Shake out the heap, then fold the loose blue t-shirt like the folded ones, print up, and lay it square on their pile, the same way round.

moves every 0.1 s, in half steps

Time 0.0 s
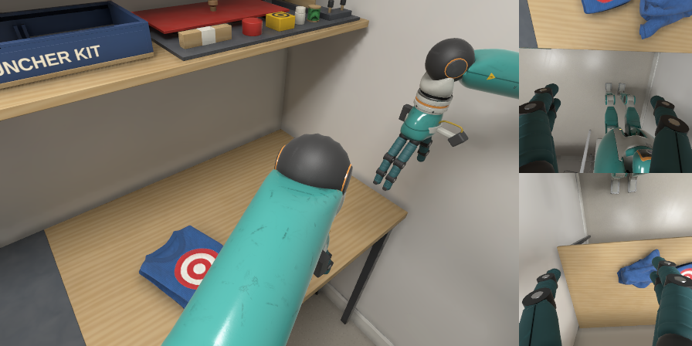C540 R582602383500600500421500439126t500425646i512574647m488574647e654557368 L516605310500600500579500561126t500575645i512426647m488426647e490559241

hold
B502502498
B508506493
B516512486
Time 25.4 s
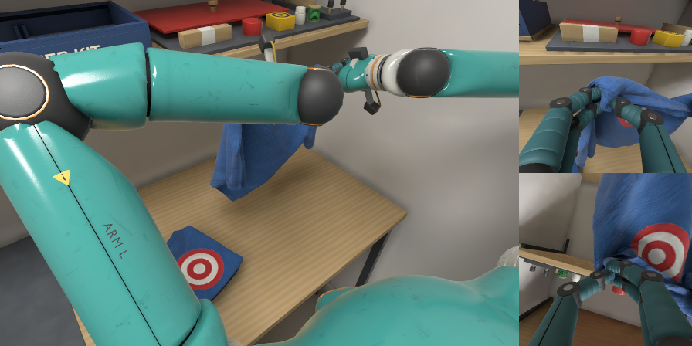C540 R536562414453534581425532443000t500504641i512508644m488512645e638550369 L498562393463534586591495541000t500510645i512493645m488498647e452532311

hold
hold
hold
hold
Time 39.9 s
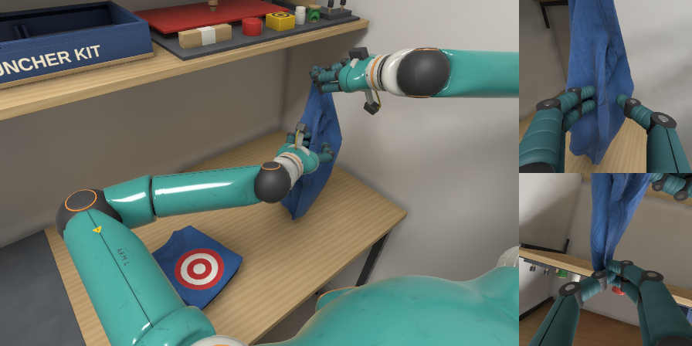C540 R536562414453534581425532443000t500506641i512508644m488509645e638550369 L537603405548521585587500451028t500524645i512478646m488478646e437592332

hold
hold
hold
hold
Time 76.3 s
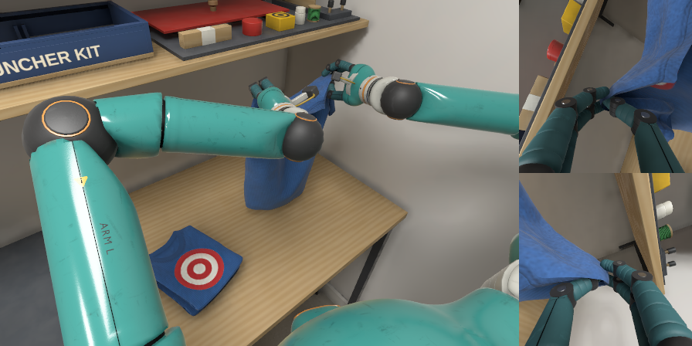C540 R547575440462518591527408530000t500492646i512501646m488500646e639566362 L504575407477518596543590494000t500503645i512498645m488495647e449549325

R490514523508508499500 L479512515504504513500
R494510515506506499500 L486510510503502509500
R497504508 L493506505501500506500
R500502502502500500500
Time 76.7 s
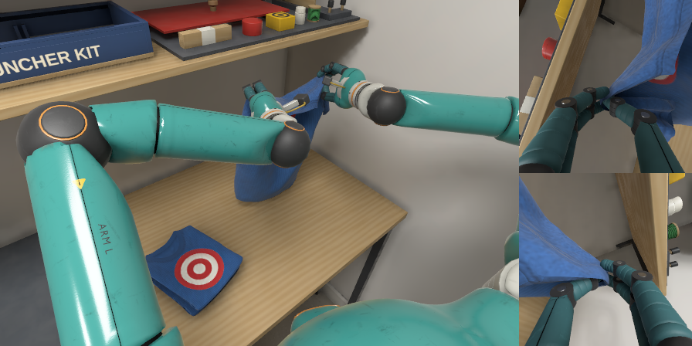C540 R545577444466515593527407525000t500492646i512501646m488500646e635568365 L501577409477514596536593495000t500503645i512497645m488495647e447550325

hold
hold
hold
hold
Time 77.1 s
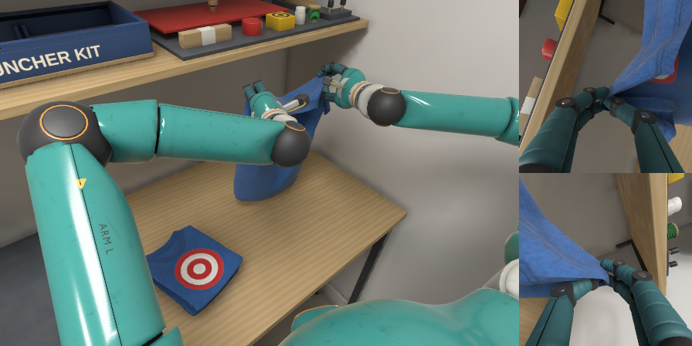C540 R545577444465514593527407524000t500492646i512501646m488500646e635568365 L501577409477514596536593495000t500503645i512497646m488495647e447550325

hold
hold
hold
hold
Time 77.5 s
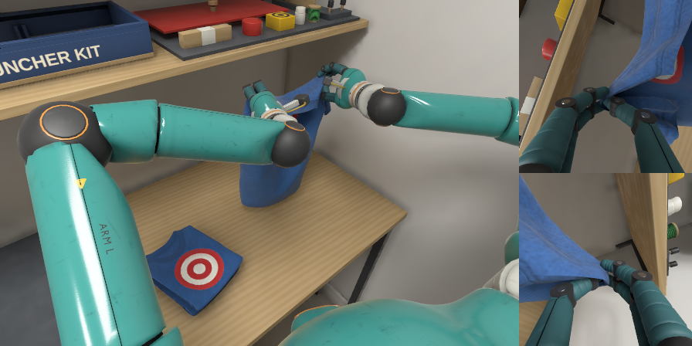C540 R545577444466514593527407524000t500492646i512501646m488500646e635568365 L501577409477514596536593495000t500503645i512497646m488495647e447550325

hold
hold
hold
hold
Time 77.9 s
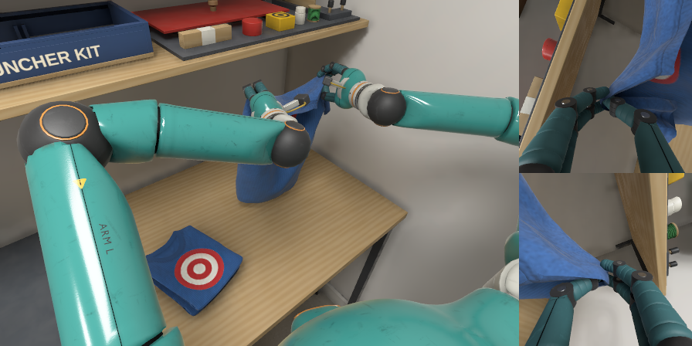C540 R545577444466514593527407524000t500492646i512501646m488500646e635568365 L501577409477514596536593495000t500503645i512497645m488495647e447550325

hold
hold
hold
hold
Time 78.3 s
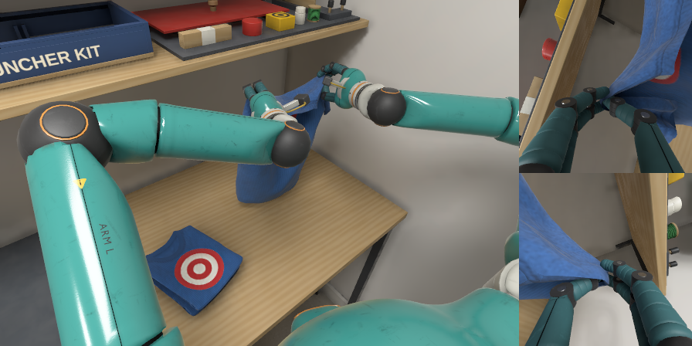C540 R545577444466514593527407524000t500492646i512501646m488500646e635568365 L501577409477514596536593495000t500503645i512498645m488495647e447550325

hold
hold
hold
hold
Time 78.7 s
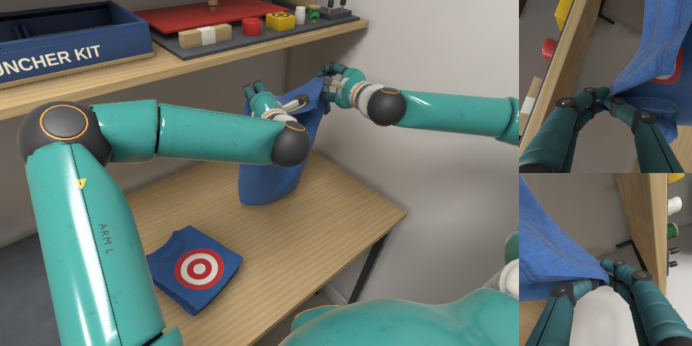C540 R545577444466514593527407524000t500492646i512501646m488500646e635568365 L501577409477514596536593495000t500503645i512498645m488495647e447550325

hold
hold
hold
hold
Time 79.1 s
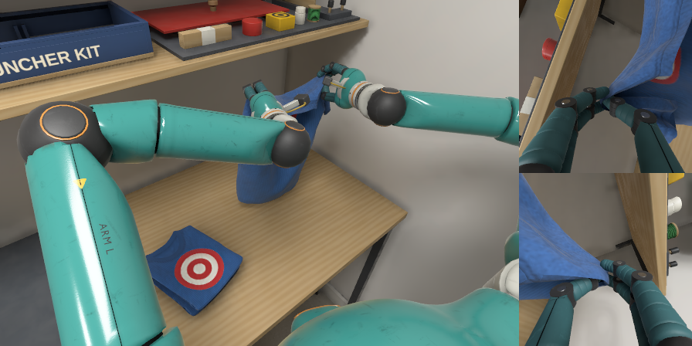C540 R545577444466514593527407524000t500492646i512501646m488500646e635568365 L501577409477514596536593495000t500503645i512497645m488495647e447550325

hold
hold
R494502511500502500500 L491504509500502500500e493498495
R486506524500504500500 L481506519
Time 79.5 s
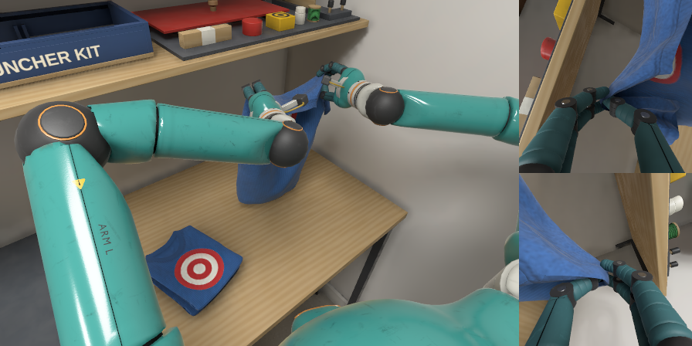C540 R544577445466514593528407524000t500492646i512501646m488500646e634568365 L500578411478514597536593495000t500503645i512497645m488495647e447550325

R474510536498508500500 L469510531500504500500
R468512546498508500500 L459512540498504500500
R464512549498508498500 L457510544498504500500
R466510549500510498500e443502525 L459510544498504500500
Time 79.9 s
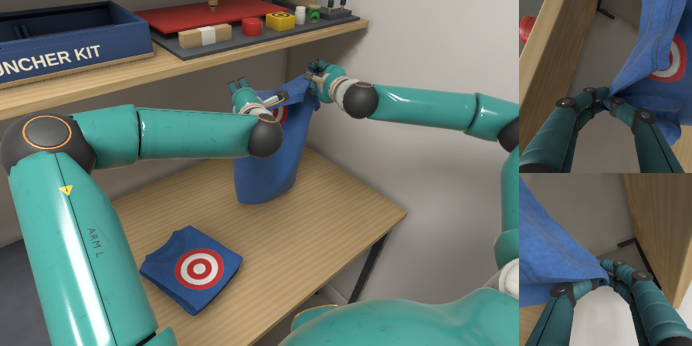C540 R537580455472516595528407524000t500492646i512501646m488500646e624570371 L492580419480515597536593493000t500503645i512497645m488495647e442553323

R464508547500510500500 L461508544498506500500
R464506547500508500500 L460506546
R462506547498506500500 L462506547500504500500
R462504547498504500500 L464506547
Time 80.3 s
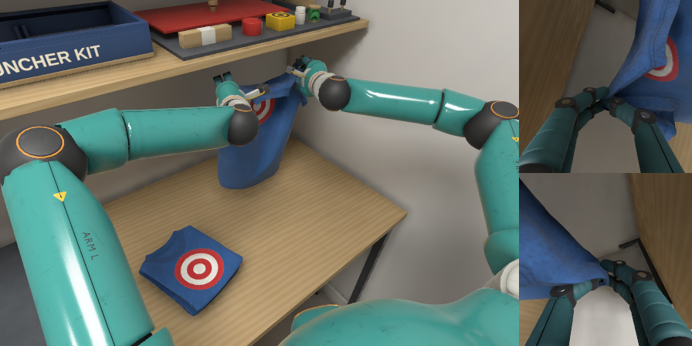C540 R530581466478517596530407523000t500492646i512501646m488500646e611571376 L483582430483516597536593491000t500503645i512497645m488495647e438557323

R462504547500504500500 L462504547500502500500
R462504547500504500500 L462504547498502500500
R462504547500504500500 L462502547498504500500
R463500545500504500500 L465500545e503508507
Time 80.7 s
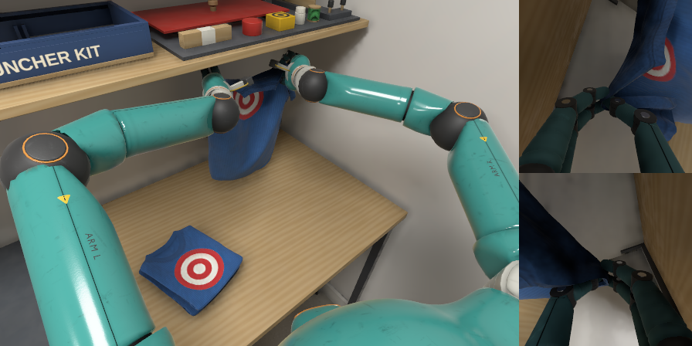C540 R521582476481517597530407522000t500492646i512501646m488500646e597573379 L475582440485517597536593489000t500503645i512497645m488495647e437560324

R468502535500504500500 L470502536e507504507
R478500525500504500500 L480498525500502500500
R492498513 L490498513
R497502504 L497502504
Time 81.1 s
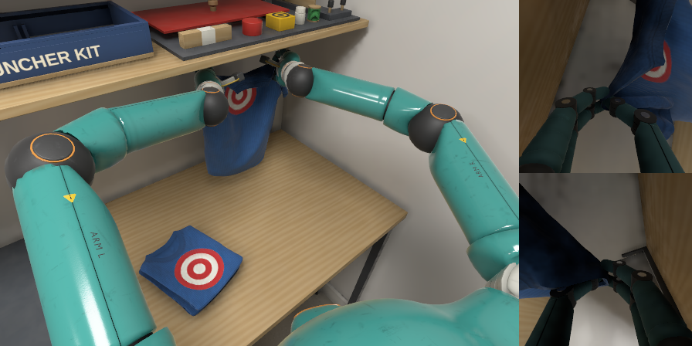C540 R518582481483517597531407522000t500492646i512501647m488500646e587575379 L471583445486518597536593489000t500503645i512497645m488495647e438561325

hold
R500500500 L500498500
hold
hold
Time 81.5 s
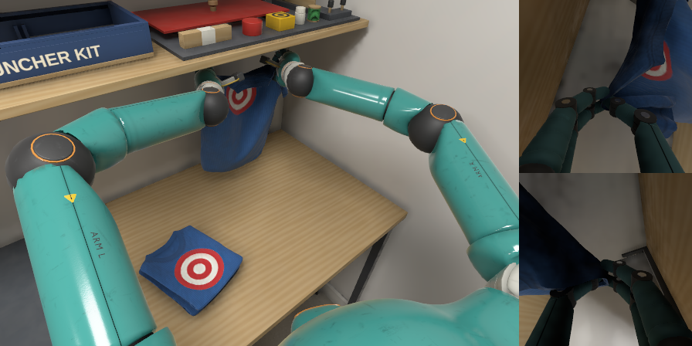C540 R518582481483517597531407522000t500492646i512501646m488500646e587575379 L471582445486517597536593489000t500503645i512497645m488495647e438561325

hold
Rm500477486
hold
hold
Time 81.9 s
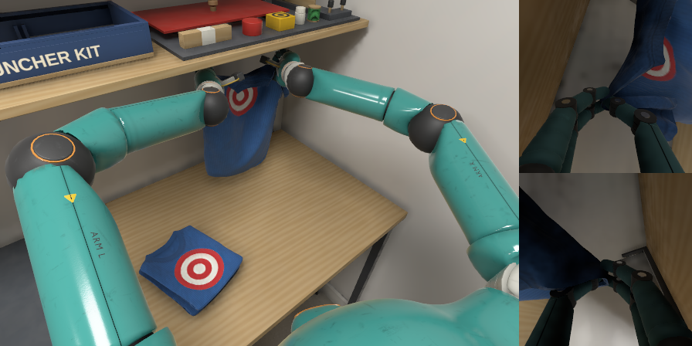C540 R518582481483517597531407522000t500492646i512501646m488500646e587575379 L471582445486517597536593489000t500503645i512497645m488495647e438561325

hold
hold
hold
hold
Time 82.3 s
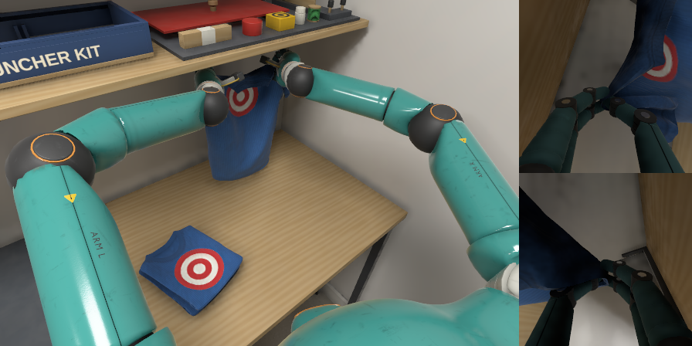C540 R518582481483517597531407522000t500492646i512501646m488500646e587575379 L471582445486517597536593489000t500503645i512497645m488495647e438561325

R500502498 L500502498
R507510491498498500500 L507510491498500500500
R517520482 L515520480
R527532470496496499500 L525532468496500499500
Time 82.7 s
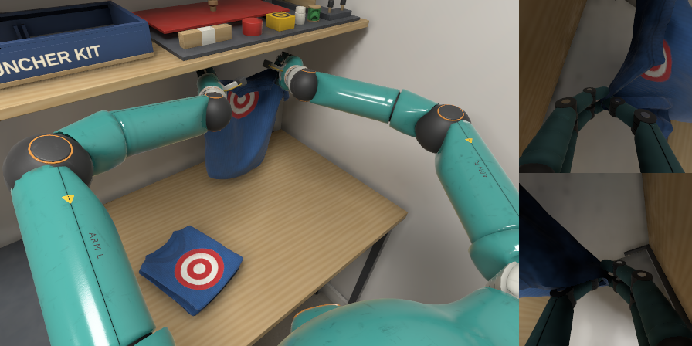C540 R520585478481518597530408523000t500492646i512501646m488500646e590575379 L474585442486518597536592488000t500503645i512497645m488495647e438561325

R533542461494494499500 L531544460494500499500
R537546459492494499500 L533548457492500499500
R537546459490492496500 L533548457490502498500
R535548457488490496500 L533546459488502498500
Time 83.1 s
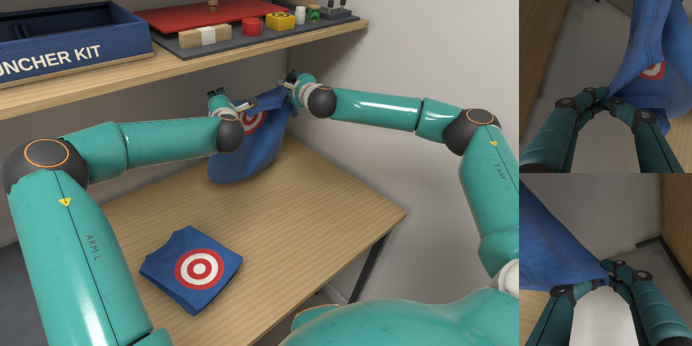C540 R528595469476525594527409531000t500492646i512501646m488500646e604576379 L481596432487525596537591482000t500503645i512497645m488495647e436563325

R535546457488490496500 L533548459488502498500
R535548459488492496500 L535548457488502498500
R533548459488492496500 L533550459488502498500e505502505
R533548459488490498500 L533550459488502500500e507498505
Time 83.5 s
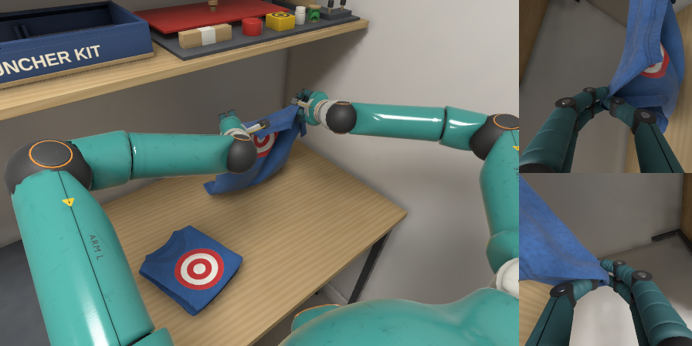C540 R535606459471533590522411540000t500492645i512501646m488500646e617577376 L488607423489533594538589473000t500503645i512497645m488495647e436564325

R535548459488490498500e550496482 L533548459488502500500
R535548459486492496500 L533548459486504498500
R533544459485492494500 L533546459484504497500
R533548459485490492500 L533550459482504499500
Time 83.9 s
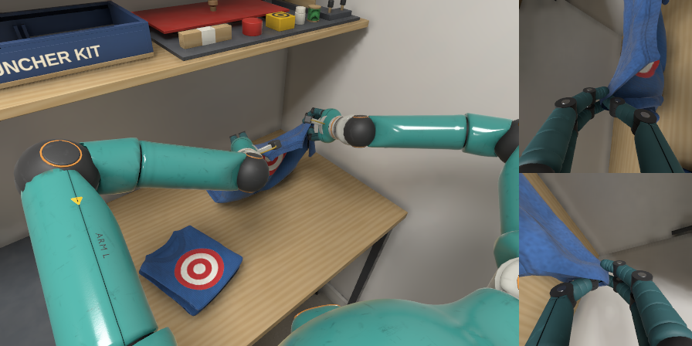C540 R542617450467543584517415550000t500492645i512501647m488500646e627577372 L495617414491543590538585463000t500503645i512497646m488495647e438565327

R535548461485490492500 L533550461482504499500
R535550461483492493500 L533550461482504499500
R533548461483492493500 L533550461482504499500
R533548461485492494500 L533548461482504499500
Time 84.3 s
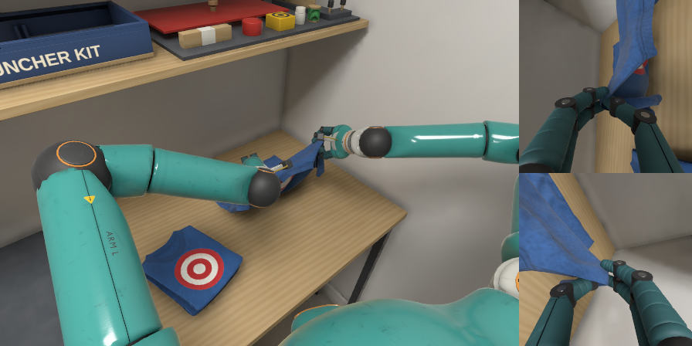C540 R549628441464554576509421561000t500493645i512501647m488500646e635577368 L502628405494555584537579451000t500503645i512497646m488495647e441567330

R533550461485490494500 L533548461482504497500
R533550461483490491500 L533548461483504495500
R533548461483490489500 L531550460481502493500
R531548460484490487500 L533550461481500491500e516514513
